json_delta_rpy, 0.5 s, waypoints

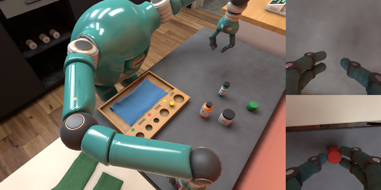R 637 -293 39, 0 -1 -100, -100 1 0, 19, tips 0 -19 146, 12 18 147, -12 17 147. L 419 300 146, 0 0 -100, 100 0 0, 24, tips 0 21 146, 12 -20 147, -12 -20 147. Base. Camera 613 -461 654, -41 46 -79, 74 68 1

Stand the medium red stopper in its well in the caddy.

{"right": {"position": {"x": -24.6, "y": 16.1, "z": 23.5}, "grip": 0.00, "thumb": {"thumb_x": 0.0, "thumb_y": 20.4, "thumb_z": -9.1}, "index": {"index_x": 0.0, "index_y": -13.6, "index_z": -5.9}, "middle": {"middle_x": 0.0, "middle_y": -15.5, "middle_z": -6.2}}, "left": {"position": {"x": 0.1, "y": 0.0, "z": 0.0}, "thumb": {"thumb_x": 0.0, "thumb_y": 0.0, "thumb_z": -0.5}, "index": {"index_x": 0.0, "index_y": -0.3, "index_z": -0.5}, "middle": {"middle_x": 0.0, "middle_y": -0.8, "middle_z": 0.2}}, "base": {"forward": -0.1, "left": 0.0, "turn_left": 0.0}}
